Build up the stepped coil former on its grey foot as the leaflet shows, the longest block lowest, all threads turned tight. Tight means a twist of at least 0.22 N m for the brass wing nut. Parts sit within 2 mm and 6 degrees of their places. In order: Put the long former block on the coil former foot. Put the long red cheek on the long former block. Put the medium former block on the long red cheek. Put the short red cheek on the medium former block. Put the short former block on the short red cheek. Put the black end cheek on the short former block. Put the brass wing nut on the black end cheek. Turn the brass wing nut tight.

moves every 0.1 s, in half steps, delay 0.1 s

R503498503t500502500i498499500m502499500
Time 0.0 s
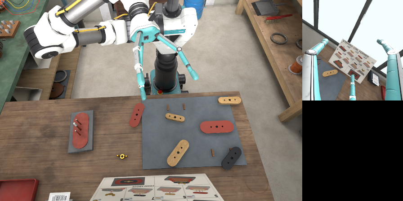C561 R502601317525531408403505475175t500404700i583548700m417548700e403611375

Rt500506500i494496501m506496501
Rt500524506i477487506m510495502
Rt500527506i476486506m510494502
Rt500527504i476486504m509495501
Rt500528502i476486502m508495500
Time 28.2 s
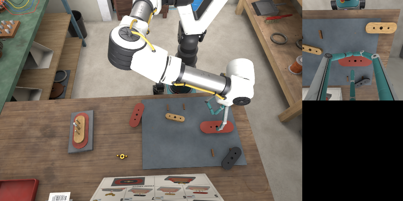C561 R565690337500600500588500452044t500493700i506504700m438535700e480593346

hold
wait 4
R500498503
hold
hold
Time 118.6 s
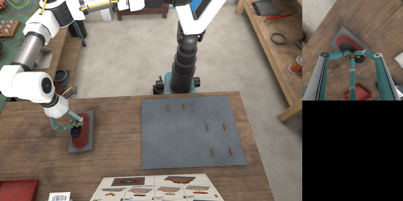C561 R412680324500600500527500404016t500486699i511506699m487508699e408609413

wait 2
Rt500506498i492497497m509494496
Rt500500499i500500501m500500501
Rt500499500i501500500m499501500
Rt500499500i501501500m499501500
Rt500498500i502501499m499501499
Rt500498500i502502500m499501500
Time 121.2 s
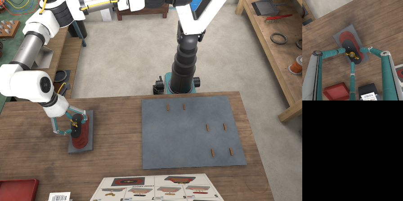C561 R412678324500600501570500429056t500466699i530517699m470517699e408609413

R501496504500362500500
R501496504500362500500
R501496504500362500500
R501496501500364500500
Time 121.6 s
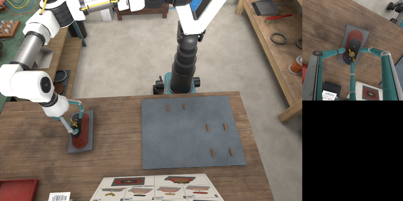C561 R412678324500600501600500501056t500466699i530517699m470517699e408609413

R501496501499364499500e499494499
R501498501499364499500
R500496503497362500500
R501498504499362501500
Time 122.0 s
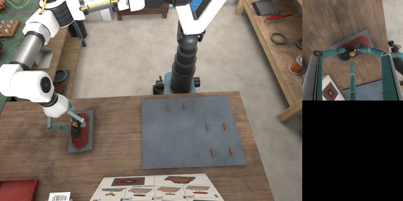C561 R412678324500600501567500574056t500466699i530517699m470517699e408608413

R503496503499362501500
R501496501500362500500
R501496501500364500500
R501498501500364500500
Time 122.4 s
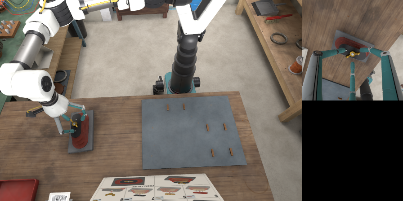C561 R412678324499600500491500600056t500466699i530517699m470517699e407608414

R501498501500362500500
R501496501500362500500
R501496501500362500500
R503498503500364500500
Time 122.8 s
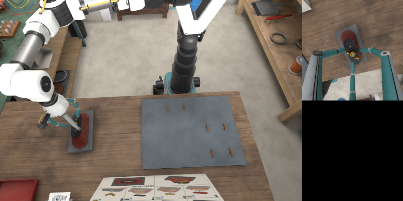C561 R412678324500600500421500562056t500466699i530517699m470517699e407609414

R504498501499364499500
R503496500499362499500
R501496501500362500500
R503496503500362500500e500498497
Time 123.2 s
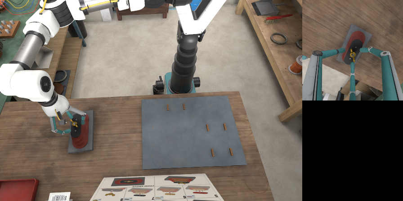C561 R412679324500600499401500485056t500466699i530517699m470517699e407609414

R503496503500388500500
R503496503500430500500
hold
hold
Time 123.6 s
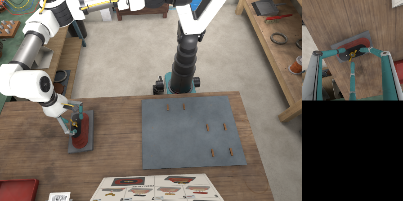C561 R412678324501600500433500426056t500466699i530517699m470517699e407608414

hold
hold
R501496501500502500500t500502500i498499500m502499500
R503496500500504500500t500507500i493496500m507496500
R503496500500506500500t500511500i490494500m510494500
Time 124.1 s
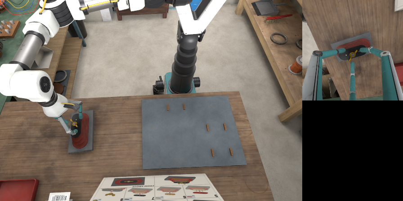C561 R412679324501600500436500423055t500466699i530517699m471517699e408609413

R503496503500508500500t500501500i499500500m501500500
R503496503500508500500t500510498i487493497m513493497
R503498503500510500500t500502500i498499500m502499500
R503498503499514501500t500503501i498499501m502498501
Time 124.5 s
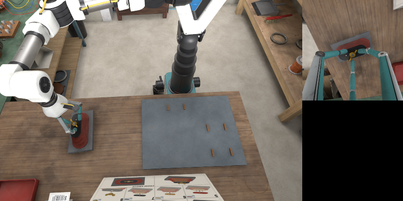C561 R412678324501600500433501426036t500475699i521512699m479512699e408609413

R503498503499520501500t500507499i491494498m509494498
R501496504500532500500t500522492i472484488m528484488
R500496503500546500500t500498501i503502501m497502501
R503496503500566500500i512506504m490504503
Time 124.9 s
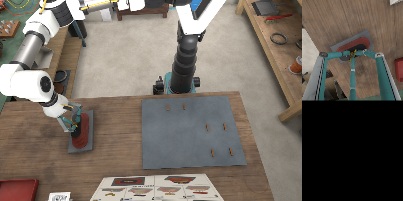C561 R412679324500600500424500435009t500489696i508506696m490507697e407609414

R504498504500586500500t500485505i514508505m488505503
R504498504500608500500t500496501i504502501m491502502
R503498506500620500500t500501500m492499502
R501496504500628500500i498499499m493498501
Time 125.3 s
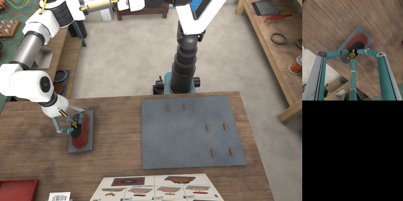C561 R412679323500600500403500476034t500477700i521512700m482514699e407609414

R501496504500630500500m495497501
R501498504500632500500m496496500
R504498504500632500500m498496500e499496499
R504498504500632500500
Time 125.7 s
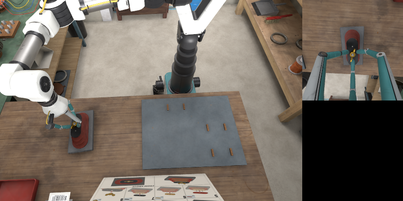C561 R412679324500600500414500550033t500479700i519511699m478513701e407609414

R504496501500632500500m499497499
R504496501500632500500m500497499
R504496501500630500500m500496499
R503496503500630500500m500496500
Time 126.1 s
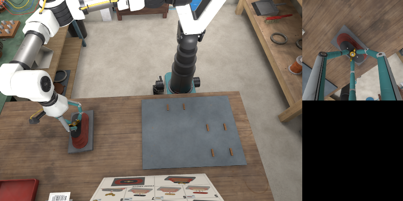C561 R412679324500600500475500597032t500479700i519511699m479512700e407608414

R503496503500632500500m501496500
R501496501500632500500
R503498500501632501500m501497499
R503498500501632501500
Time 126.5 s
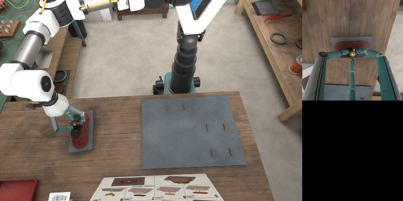C561 R412679324500600500550500587032t500479700i519511699m480511700e407609414

R503496500500632500500m502497499
R501496501500632500500
R501496504500630500500m502497499e499494499
R501498504500630500500
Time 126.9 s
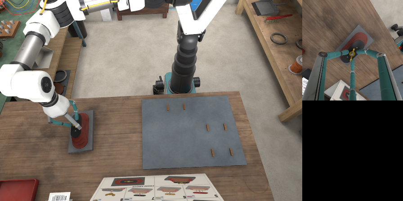C561 R413679324500600500597500526031t500479700i519511699m480511700e408609413

R501496501500632500500
R500498503500632500500m502496499
R501498501500632500500m503496499
R500498503500632500500
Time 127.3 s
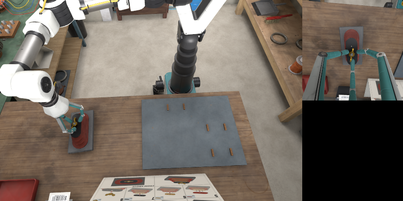C561 R413679324500600500587500450031t500479700i519511699m480511700e408608413

R501496504500624500500
R501496504500588500500
Rm503495499
hold
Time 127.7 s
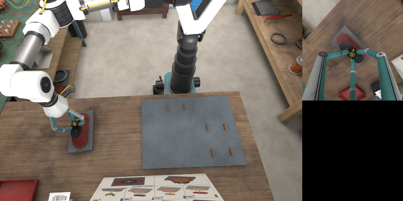C561 R412679324500600500533500406031t500479700i519511699m481512700e407609413

hold
Rm503495499
hold
Rt500494500i504503500m498498499
R503498503500498500500t500489500i509505500m491502499
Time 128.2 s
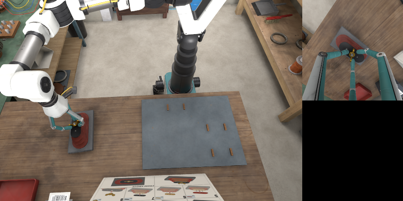C561 R412679324500600500527500404031t500479700i519511699m482511700e407609414

R503498503500490500500t500488500i510506500m487504499
R501496501500480500500i507504500m487504500
R501496501500462500500m490504500
R503496503500438500500m499503501
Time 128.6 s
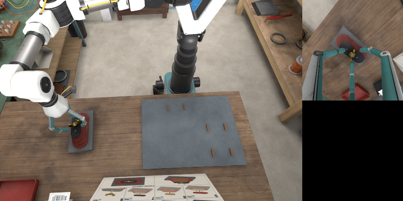C561 R412679324501600500534500406057t500465700i530517699m468515699e407609414

R503496503500412500500m503501501
R503496503500390500500
R503498503500376500500m502500500
R503498503500370500500
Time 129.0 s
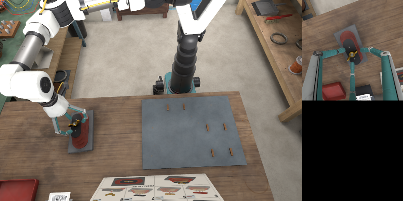C561 R413679324501600501577500436057t500465700i530518699m469517700e408609413

R503496503499368501500
R503496503499368501500
R501496504500366500500
R500498503500366500500e499494496
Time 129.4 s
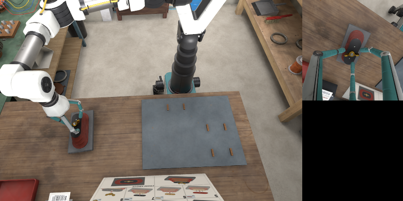C561 R413679324500600500600500510057t500465700i530518699m470518700e408609413

R500496503500366500500
R501496501499368501500
R503496503500368500500
R500498503500368500500
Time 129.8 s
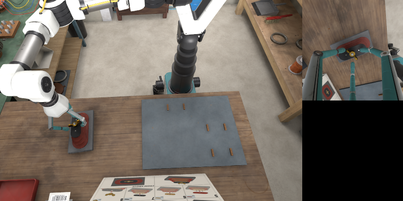C561 R412679324499600500563500578057t500465700i530518699m470518700e407608413

R500498503500366500500
R501496501499366499500
R501496501499366499500
R501496501500366500500
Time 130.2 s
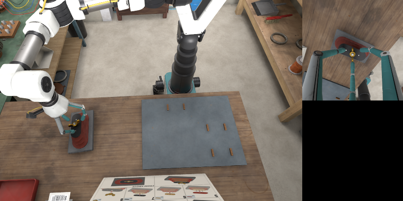C561 R412679324500600500488500599057t500465700i530518699m470518700e407608414

R501498501500368500500
R503496500500368500500
R501496501499366499500
R503496503499366499500
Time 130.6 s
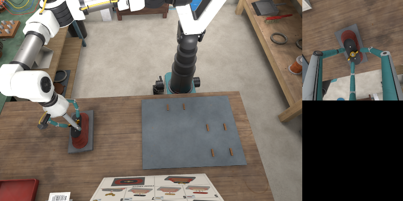C561 R412679324500600500421500561057t500465700i530518699m470518700e407609414

R503498503500366500500
R504496501499368501500
R503496500499366501500e500498497
R501496501500366500500
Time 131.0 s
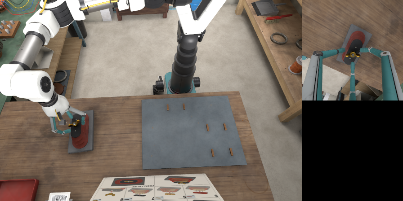C561 R412679324500600500401500486057t500465700i530518699m470518700e407609414

R501496501500366500500
R503498503500368500500
R504498501500392500500
R503498503500432500500
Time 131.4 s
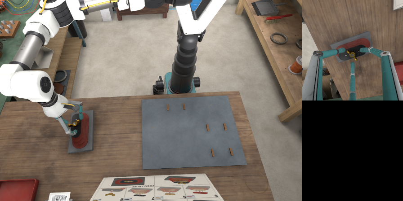C561 R412679324500600500441500419057t500465700i530518699m470518700e407609414

hold
hold
R503496503
hold
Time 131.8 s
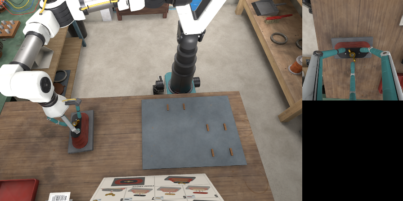C561 R412679324500600500459500409057t500465700i530518699m470518700e408609413

Rt500503500i498499500m502498500
R501496501500502500500t500509500i493496500m507496500
R501496501500504500500t500513500i490494500m510494500
R503496503500506500500t500502500i499499500m502499500
R503496503500506500500t500511497i486492496m515492496
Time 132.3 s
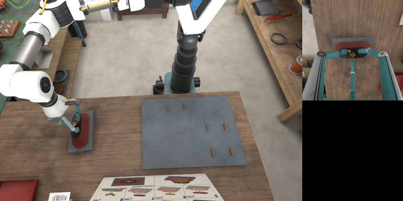C561 R412679324500600500457500410037t500476700i522513699m478513700e408609413

R503496503500508500500t500503500i498499500m502499500
R501498501500510500500i498499501m501499501
R503498503500516500500t500507498i492495498m510494497
R503498503500522500500t500499500i500500501m500500501
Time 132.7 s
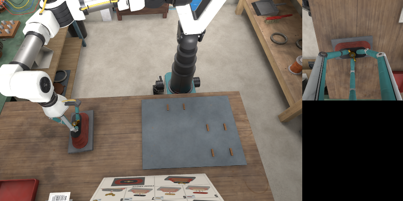C561 R412679324501600500453500412029t500480699i518510699m482510699e408609413

R503496503500532500500m497502501
R503496500500544500500t500495502m494504502
R503496500500566500500i502501500m498502500
R501496501499586501500
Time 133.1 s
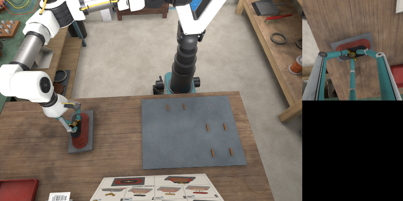C561 R412679324501600500435501424030t500478700i518510700m481511700e408609413

R503496503499610501500t500499500
R503498503500624500500e499496499
R503498503500634500500
R501496501500638500500
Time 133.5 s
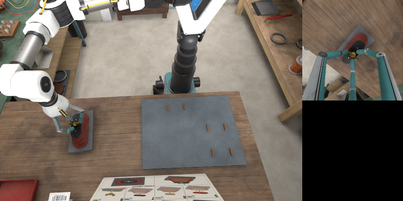C561 R412679324500600500402500479031t500478700i518511699m481511699e407609414

R503496503500640500500
R503496503500640500500t500500499
R503498503500638500500
R500498503499638501500
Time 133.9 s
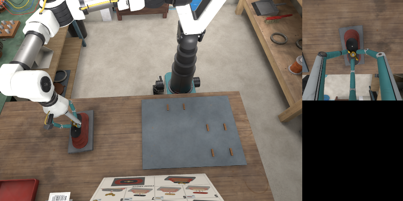C561 R412679324500600500425500566031t500478699i518511699m481511699e407609414

R500496503499638501500t500501500
R500496503500640500500
R501498504500640500500
R503498503500640500500t500502500
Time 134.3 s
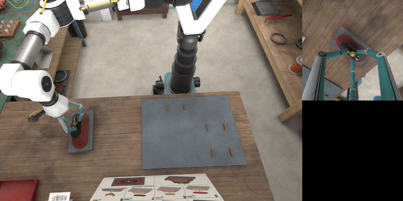C561 R412679324500600500487500599031t500477699i518511699m481511699e407609414

R503496503501638501500
R501496504501638501500t500503500e500494492
R501498504500638500500
R503496503500640500500
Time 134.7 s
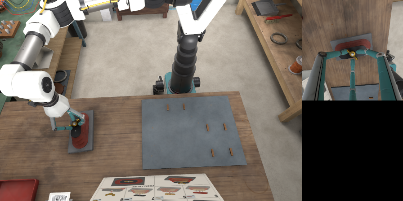C561 R412679324499600500564500577031t500477700i518511699m481511699e407609413

R503498503500640500500t500503499
R503498503500640500500t500504499
R503498503500638500500
R504496504500638500500
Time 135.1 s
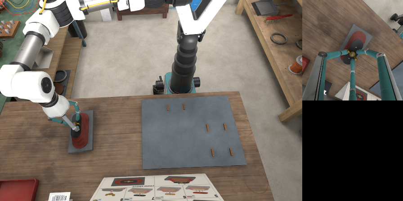C561 R412679324500600500600500504031t500478700i518511699m481511699e408608413

R504496501500638500500
R504496501500640500500t500503499
R504496501500640500500
R504496501500632500500
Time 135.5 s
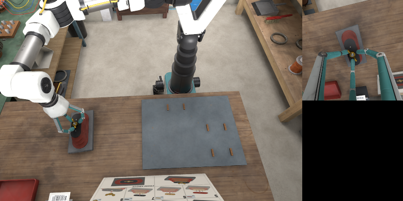C561 R412679324500600501570501429030t500479700i518511699m481511699e408609413

R504496501500592500500
R504496501500548500500
hold
hold
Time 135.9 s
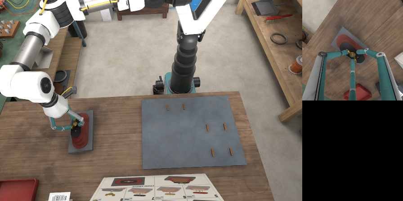C561 R412679324500600501527501404030t500479699i518511699m481511699e408609413

Rt500502499
hold
Rt500495500i505503500m495502500
R503496500500498500500t500488500i510506500m490505500
R503496503500490500500t500484500i511506500m490506500
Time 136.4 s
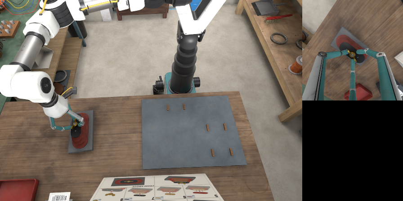C561 R412679324500600501527501404033t500478699i520511699m480512699e408609413

R503498503500480500500t500490500
R501498504500460500500t500498500
R501496501500438500500
R501496501500414500500
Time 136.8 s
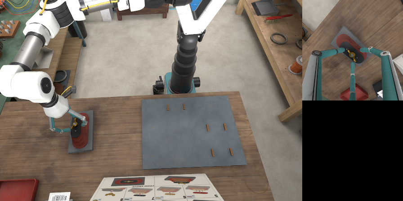C561 R413679324500600501537501407058t500463699i530517699m470517699e408609413

R503496503500394500500
R501498504500380500500
R501498504500374500500e499494499
R501498504500372500500
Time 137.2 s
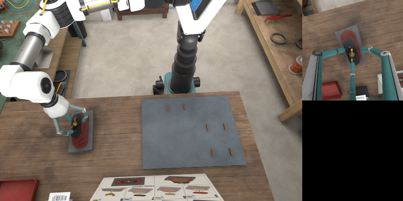C561 R413679324500600501582500443058t500465699i531517699m470518699e408609413

R503496503499370499500
R503496503499370499500
R500498503500370500500
R500496503499372501500
